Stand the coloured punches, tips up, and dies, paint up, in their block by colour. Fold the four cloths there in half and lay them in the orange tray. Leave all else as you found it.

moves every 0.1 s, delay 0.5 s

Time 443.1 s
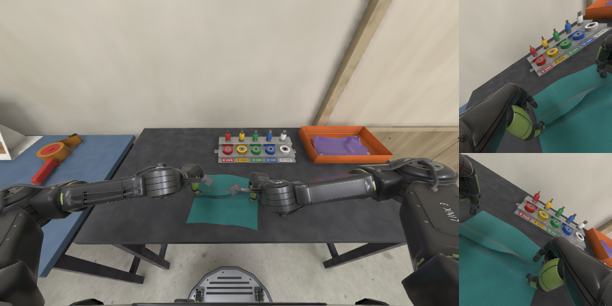C546 R520632318486599504506497600016t515525625i515569625m506543574r490540566l479539559e601574292 L472627323515599502494503400018t515476624i515429626m507456574r490460566l479461560e389583279 E500546

R500499500
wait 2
R500495499 L501498503
R500490500 L501497506
R501486501 L501496509
R501484502 L501497511
R500487507502500500500 L501498512501500500500
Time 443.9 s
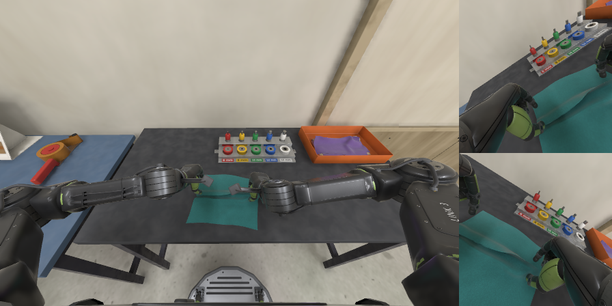C546 R520632318486599504506497600016t515525625i515569625m506543574r490540566l479539559e601574292 L472627323515599502494503400018t515476624i515429626m507456574r490460566l479461560e389583279 E500546

R499492511503500500500 L502498513503500500500
R499496515504500500500 L502499513505500500500
R499499517505500500500 L502501512505500500500
R499500517505499500500 L502502511505500499500
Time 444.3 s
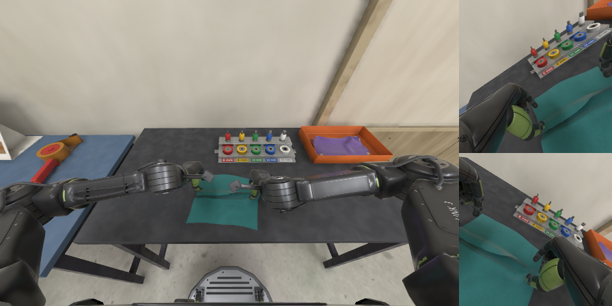C546 R520627319486599504506497600016t515525625i515569625m506543574r490540566l479539559e602571292 L472626327515599502494503400018t515476624i515429626m507456574r490460566l479461560e390582281 E500546

R500500517505500500500 L502501511505500499500
R500500517505500500500 L502502512505500500500
R499501516505500500500 L502503511505500500500
R499504514504500500500 L502504510504500500500
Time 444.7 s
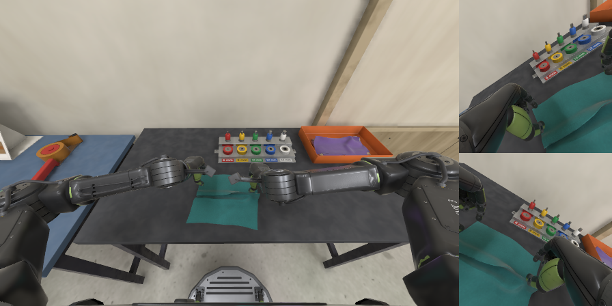C546 R520625325486599509506491599016t515525625i515569625m506543574r490540566l479539559e601570293 L473627333515599507494508401018t515476624i515429626m507456574r490460566l479461560e391583282 E500546

R500508512503500500500 L501506508503500500500
R500513509 L501509507e502502501
R500515506 L500510505e502502501
R500512503 L500508504e503503501
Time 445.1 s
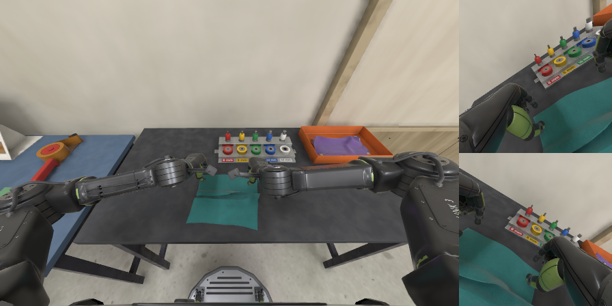C546 R519626333486598516505484599016t515525625i515569625m506543574r490540566l479539559e600571293 L473628339515598514494515401018t515476624i515429626m507456574r490460566l479461560e392585282 E500546

R500509502 L500506502e502503500
R500504500 L500502501e501501500
hold
hold
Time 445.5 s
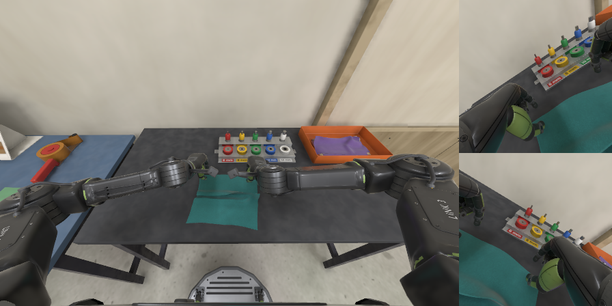C546 R519632338486597519506482598016t515525625i515569625m506543574r490540566l479539559e599574293 L474632342515597517494518402018t515476624i515429626m507456574r490460566l479461560e393586282 E500546

hold
R500501499 L501502499
R500503500 L501504499
R500504499 L500504499
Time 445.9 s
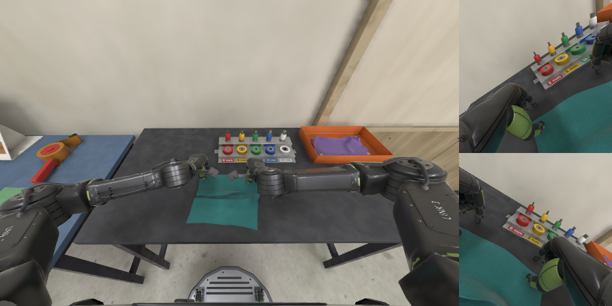C546 R519634338486597519505482598016t515525625i515569625m506543574r490540566l479539559e599575293 L474634343515597517494518402018t515476624i515429626m507456574r490460566l479461560e394587282 E500546

R500503499 L500503499
hold
L500500499
R501501502t500499500 L500500501t501500501i500501500
R501501505 L500500504
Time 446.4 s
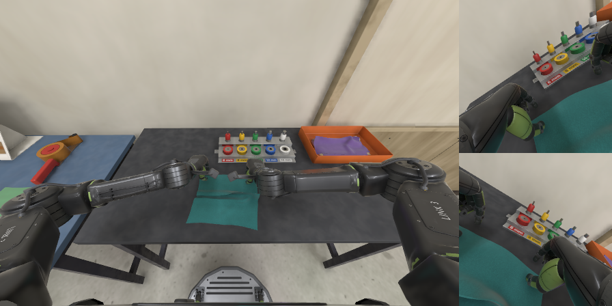C546 R519635339486597519505482598016t515525625i515569625m506543574r490540566l479539559e599576293 L474635343515597517494518402018t515476624i515429626m507456574r490460566l479461560e394588282 E500546

R501501507 L501500506
R501501508 L501501506
R502501509 L501501507t501496500i500501500
R502502509t501505499 L500501507t501495499
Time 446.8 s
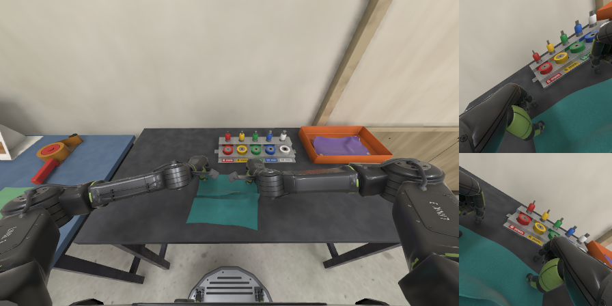C546 R519635339486597519505482598016t515525624i515569625m506543574r490540566l479539559e599576293 L474636343515597517494518402018t514476624i515430626m507456574r490460566l479461560e394588282 E500546

R502502508 L500501507t501494499
R502501508t500507499 L500501507t501493499
R501501508t500507499 L500501507t500494499
R501501508t499507499 L500501507
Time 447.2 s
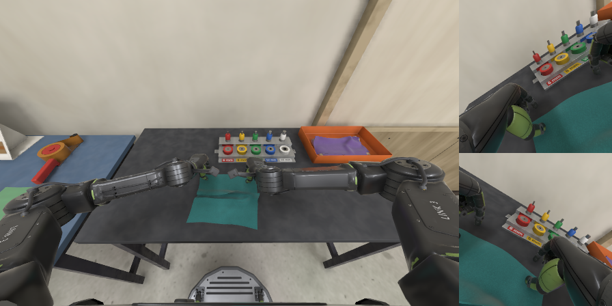C546 R519635342486597518505482598020t515521625i515569625m506543574r490540566l479539559e598576294 L474635346516597516494518402021t515479625i515430626m507456574r490460566l479461560e395588284 E500546

R502501508 L500501506t500494499
R501500507t499505500 L501500506
R501500505
hold
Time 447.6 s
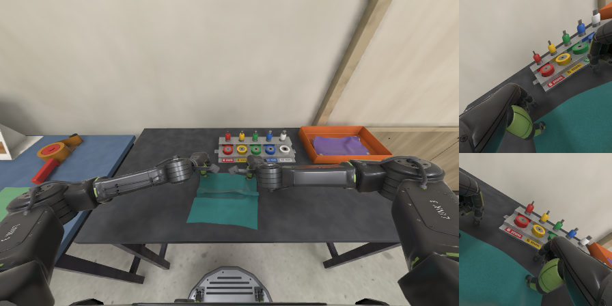C546 R520636345486597518505483598018t516523624i515569625m506543574r490540566l479539559e598575294 L474636348516597516494517402018t516477625i515431626m507456574r490460566l479461560e396588284 E500546

Lt499498499
Lt499500500
Lt499501500
Lt500503501
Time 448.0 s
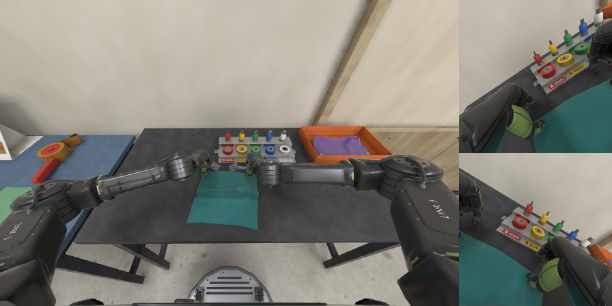C546 R520636348486597518505482598016t515525624i515569625m506543574r490540566l479539559e597575295 L474636351515597516494518402014t516473624i515431626m507456574r490460566l479461560e397588285 E500546

R501499500t499502499 Lt500504501
R501496500 L500496499
R500493499 L500494499t499504501
R500490498t500498500 L500491499t500503500
R500490498t500497501 L500490498t500501500
R500493498 L500493498
Lt500499500
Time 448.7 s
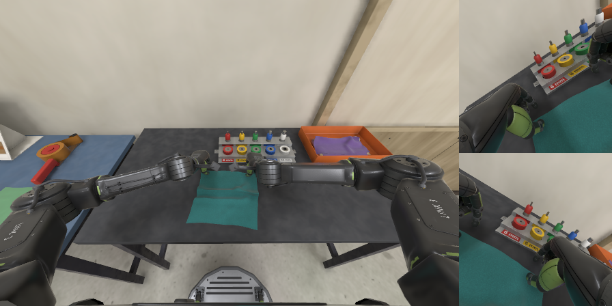C546 R520635348486597518506482598013t515528624i515569625m506543574r490540566l479539559e598575294 L474635350515597517494518402016t515474625i515431626m507456574r490460566l479461560e397588284 E500546

hold
hold
R500495495t500492500i500508500 L500495495t500507500i500493500
R500492489t500488500i500512500 L499491490t500511500i500489500e495494499
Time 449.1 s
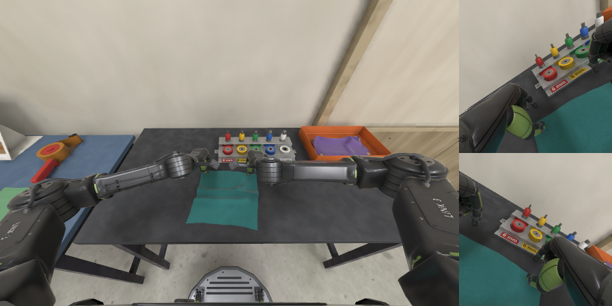C546 R520632347486597519506482598016t514525624i515569625m506543574r490540566l479539559e598573294 L474632350515597517494518402018t515476625i515431626m507456574r490460566l479461560e396587285 E500546

R500489484 L498488486e493493498
R499489480t501494500i500505500 L498488482e494495497
R499492478497500500500 L498491480498500500500e494496496
R500496477495500500500 L499495479495500500500
R501498477495500500500 L499498478494500500500
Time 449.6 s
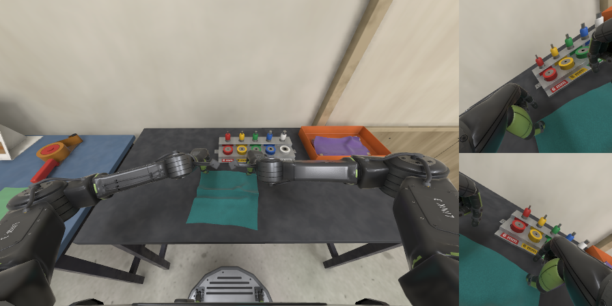C546 R520631346486597519505482598021t514522625i515572625m506544574r490540566l479539559e599572294 L474631349516597517494518402022t515478625i515427626m507456574r490460566l479461560e395586284 E500546

R501500476494500500500 L499499477495500500500
R501500475494500500500 L499500477495500501500
R500500475494500500500 L499500477494500501500
R500500476495500500500 L499500477494500500500
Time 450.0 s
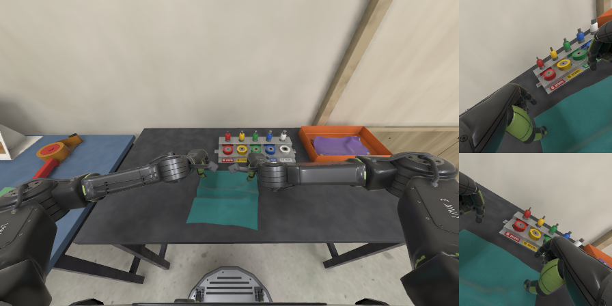C546 R520627338486598516506484599034t515513625i515580625m506544574r490540566l479539559e600571293 L473627342516598515494516401033t515486625i515420626m507456574r490460566l479461560e393584283 E500546

R500500477495500500500 L499500477495500500500
R500500481496500500500 L500500482496500501500
R501499487497500500500 L500499488497500501500e498497501
R501499493 L500499493498500500500e499496501
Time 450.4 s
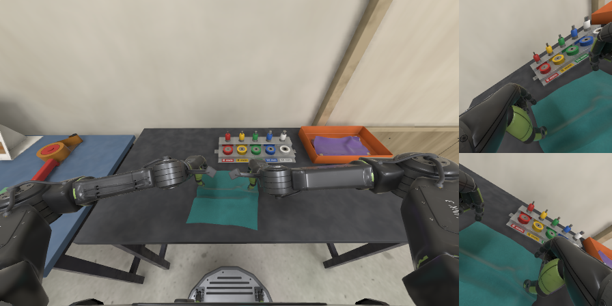C546 R520627327486599508506492600034t515513625i515580625m506544574r490540566l479539559e602571292 L473628332515599507494508401033t515486625i515420626m507456574r490460566l479461560e391584281 E500546

hold
hold
hold
R500501499t500497500i500503500 L500501499t500503500i500497500
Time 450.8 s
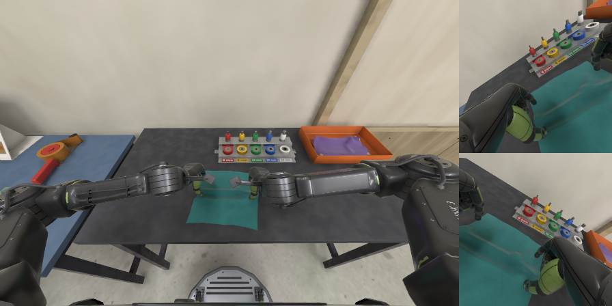C546 R520628318485599502506499600034t515513625i515580625m506544574r490540566l479539559e602572292 L473628323515599501495501400033t515486625i515420626m507456574r490460566l479461560e390584280 E500546

R500503499 L501503499
R500506499t500498500 L501505499
R500507499 L500506499
R500507499 L500507499
R500507499 L500508499
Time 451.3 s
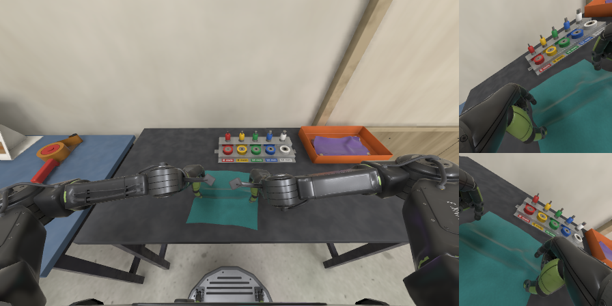C546 R520628317485599501506500600034t515513625i515580625m506544574r490540566l479539559e602572292 L473628322515599499495500400033t515486625i515420626m507456574r490460566l479461560e390583280 E500546

R500508499 L501508498
R500507499 L501507498499500500500
R500507499 L500507499
R500507499 L500507499
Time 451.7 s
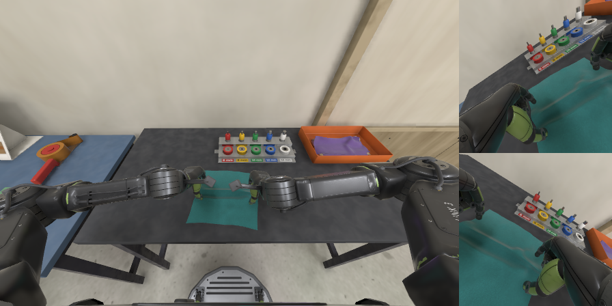C546 R520631317485599501506500600037t515511625i515583625m506544574r490540566l479539559e602574292 L473631322515599499495500400037t515489625i515417626m507456574r490460566l479461560e390585280 E500546

R500506499e499500501 L500505499
R500503499 L501503499
R500501500
hold
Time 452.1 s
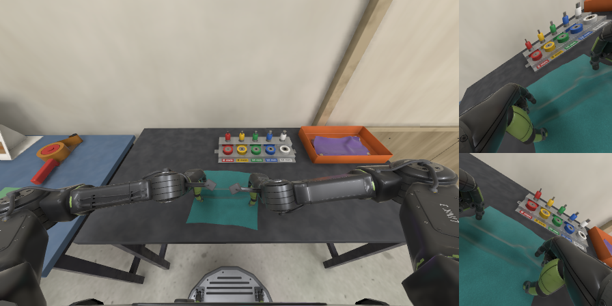C546 R520635317485599501506500600038t515511625i515583625m506544574r490540566l479539559e602576291 L473635322515599498495499400037t515489625i515417626m507456574r490460566l479461560e390586279 E500546

R500500499499500500500
hold
L500499500
hold
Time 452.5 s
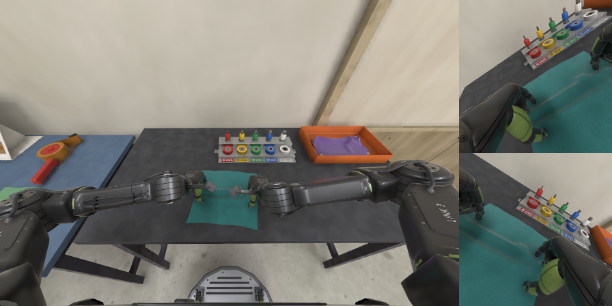C546 R520636317485599501506500600038t515510625i515583625m506544574r490540566l479539559e601576291 L473637322515599498495499400037t515489625i515417626m507456574r490460566l479461560e391587279 E500546

hold
L500500499
R500501499
L500500499
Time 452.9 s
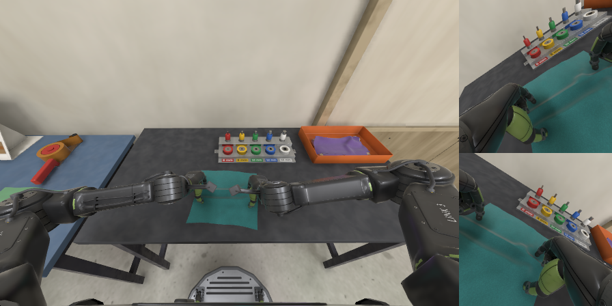C546 R520637318485599500506500600038t515510625i515583625m506544574r490540566l479539559e601576292 L473637322515599498495499400037t515489625i515417626m507456574r490460566l479461560e391587279 E500546

L500500499499500500500
Rt501501499i501499500
hold
Li500500499
hold
Rt499505500i500494500 Lt500495500i500505500
L500500499
R500501499i500495500 L500500500t500496500i500506501
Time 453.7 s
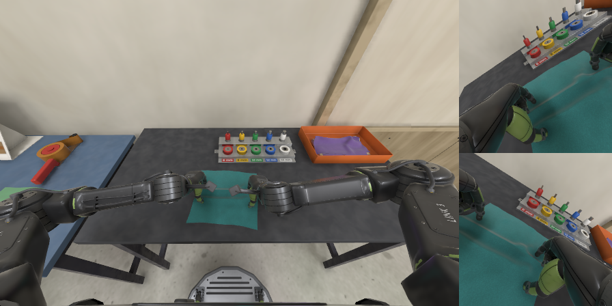C546 R520637318485599501506500600037t516511624i515583625m506544574r490540566l479539559e601576292 L473637322515599498495499400038t515489625i515417625m507456574r490460566l479461560e390587279 E500546

Rt500504500i500495500 Lt500496500i500505500
Li500505500
Ri500495500 Lt500496500i500505500
Rt500504500i500499500 Lt500496500i500505500
Lt500495500i500505500
Li500505500
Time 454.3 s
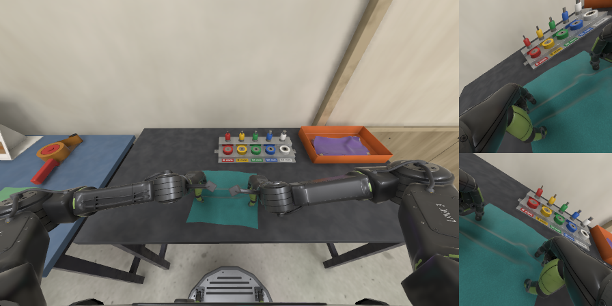C546 R520637318485599501506500600032t515515624i515581625m506544574r490540566l479539559e601576292 L473637322515599498495499400032t515485625i515420626m507456574r490460566l479461560e391587279 E500546

Rt500501500i501497500 Lt500495500i500506500
Rt500505500i501492500m500500498r500500498l500500499 Lt500495500
Rt500509499i501488499m500500497r500500497l500500497 Lt500495500i500507500
R500501499500500500500t501509499m500500497 Lt500494499i500507499
Rt501509499i501489499m500500497r500500497 Lt500494499i500505499
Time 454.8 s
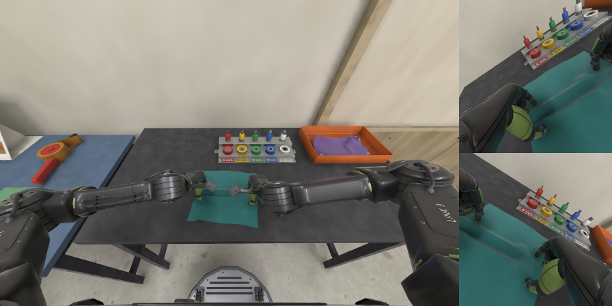C546 R520637318485599501506500600030t515517624i514582625m506544574r490540566l479539559e601576292 L473637323515599498495499400026t515481625i515422626m507456574r490460566l479461560e391587279 E500546

Rt501508499i501492499m500500497r500500497l501501497 Li501503499
Rt501508499i501494499m500500497 Lt500497500
Rt500509499i500495500m500500497r500500497 Lt500498500i501501500
Rt500507499i500495500m500500497r500500497l500500498 Lt500497500i501500500
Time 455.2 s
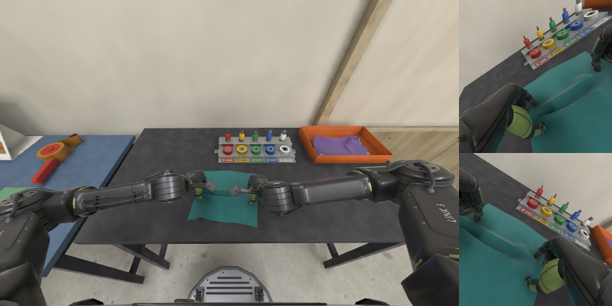C546 R520637318485599501506500600022t515522624i515575625m506544572r490540563l479539557e601576291 L473637323515599498495499400020t515475625i514424626m507456574r490460566l479461560e391587279 E500546

Rt500508499m500500497l500500498 Lt500497500
Rt500507499i500495499m500500497r500501498 Lt500497500
Rt500505499i500495499m500500497l500501499 Lt500497500
Rt500504499m500501498r499501499l500501499 Lt500497500i500499500
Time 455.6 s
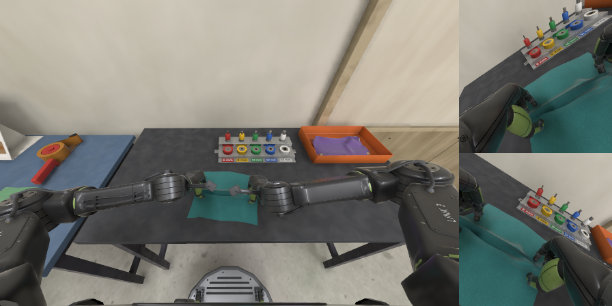C546 R520637318485599500505500600013t515527623i516566624m506544568r490540560l479540554e601576292 L473637323515599498495499400015t515471624i515425625m507456574r490460566l479461560e391587279 E500546

Rt500504499i500496499r499501499 Lt500496500
Ri500496500m500501499l500501499 Lt500496500
Rt500503500r500501499 Lt500495500
Ri501496499r500501499 Lt500495499
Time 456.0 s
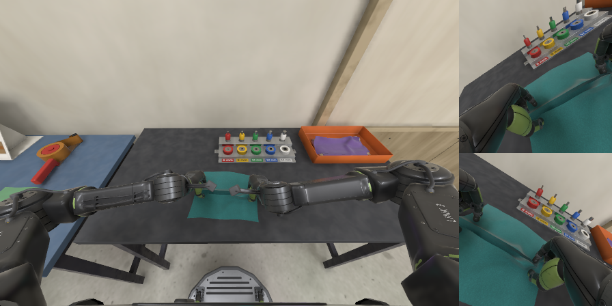C546 R520637318485599501506500600002t516536622i516562624m507544564r491541557l479540552e601576292 L473637322515599498495499400013t515468624i515425625m507456574r490460566l479461560e391587279 E500546

Rt500503500i501495499 Lt500494499
Rt500504499i501494498r500501499 Li500503500
Lt501491497i500508499m500500498r500500498l500499498
Lt501488496i501510499m500500497r500500497l501500497
Lt501489496i501509498m500500497l501500497
Li501506499m500500497r500500497l501499497
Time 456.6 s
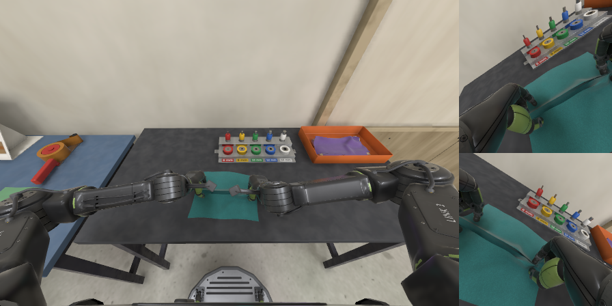C546 R520637318485599501506500600000t516538622i516560624m507545562r490542556l478542551e601576292 L473637322515599497495498400012t515467625i515424625m507456574r490460566l479461560e391587279 E500546

Li500505499m500500497r500500497l501500497
Lm500500497l500500498
R501500500 L500499500t500499500m500500497r500500497l500500498
Lt500498500i500502500m500500497l500500498
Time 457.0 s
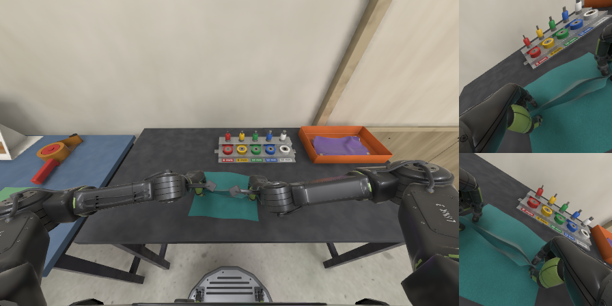C546 R520637318485599500506500600000t516539622i516558623m507545562r490543556l478542551e601576292 L473637323515599498495498400000t516458622i516430625m507456571r490460564l479461557e391587279 E500546

R500500501i500497500 Lm500500497r500499497l500499498
Lt500497500i500502500m500500497l500499498
Rt500504499 L501499501m500499498r500499498
Ri500497499 Lt500497500i500502500m500499498r500499498l500499499
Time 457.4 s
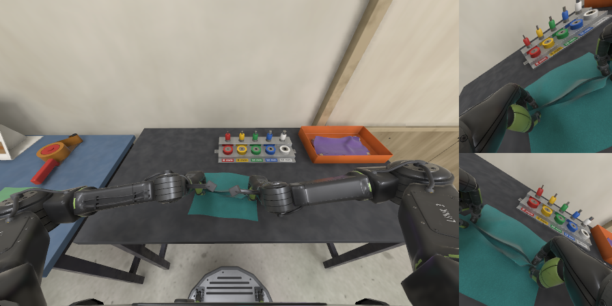C546 R520637318485599501506500600000t516539622i516557623m507545562r490543556l478542551e601576292 L473637322515599497495498400000t516454621i516435624m507456567r490460560l479461554e391587279 E500546

R501500501t500505499 L500500501t500496499i500503499l500499499
Lr499499499
Lt500495498r499498499
R500500501 L500500500i501503500
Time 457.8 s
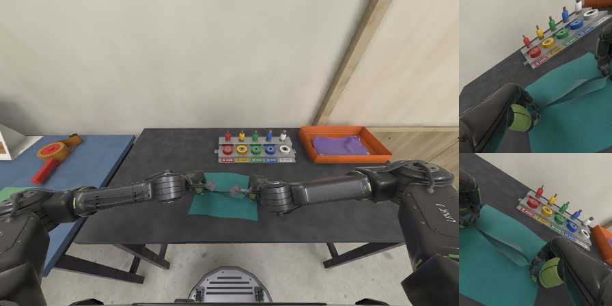C546 R520637318485599501506500600000t516539622i516556624m507545562r490543556l478542551e601576292 L473637323515599497495498400000t516453622i516437624m507456564r490459558l479460552e391587279 E500546

Rt500505499
L500500501
R500500501500500500500i500497499
Lt500495499i500504499
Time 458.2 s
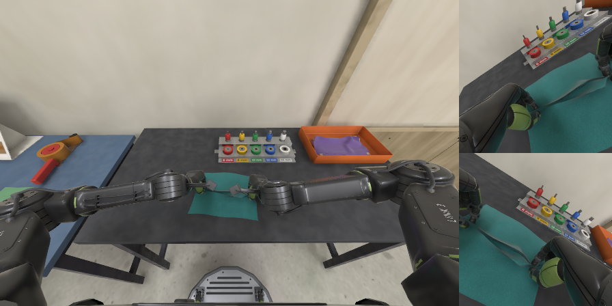C546 R520637318485599500506500600000t516539623i516556623m507545562r490543556l478542551e601576292 L473637323515599498495498400000t516453622i516437624m507455563r490458556l478458551e391587279 E500546

Rt500506498i500496499
R500501501
R500501502 L500500501t500494498
Li501505499
